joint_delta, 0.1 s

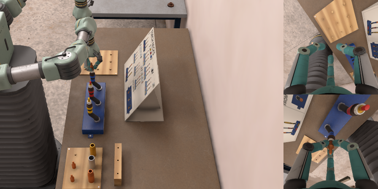R joints 98 -2 -95 85 -116 103 48, 466 102 192, 4 0 -100, -99 -11 -4, 11, tips 0 -14 146, 12 7 146, -12 6 146. L joints 107 64 -96 117 -118 117 15, 414 329 245, 0 0 -100, 100 0 0, 35, tips 0 26 146, 22 -13 146, -22 -13 146. Torso joints 337. Base. Camera 627 -1221 1375, 5 69 -72, 100 -3 3

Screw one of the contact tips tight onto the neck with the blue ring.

R481500529498458545815489t500515492i484491490m517491489 L500500500501500500500501t500499500i500501499m500501500 B500500500
